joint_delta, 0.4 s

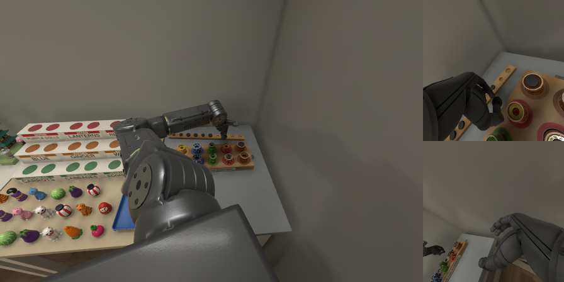R joints -4 50 -47 136 15 -18 111, 309 -3 148, -8 99 -14, 97 4 -25, 55, tips 12 6 104, 20 73 106, 6 73 105, -9 34 55, -18 32 50. L joints -45 62 41 100 49 -62 52, 348 604 94, 0 -13 -99, -61 -79 11, 7, tips 15 -24 91, 15 -51 92, 5 -36 54, -8 -34 50, -18 -33 45. Torso joints 752. Base. Head 69 44. Camera 80 78 627, 26 67 -69, 93 -36 0

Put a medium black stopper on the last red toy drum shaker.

R500500500501500499500500t500500500i500500500m500499500r500500499l500500500 L492491488534507500515493t500493497i501508496m500499499r500499498l500500499
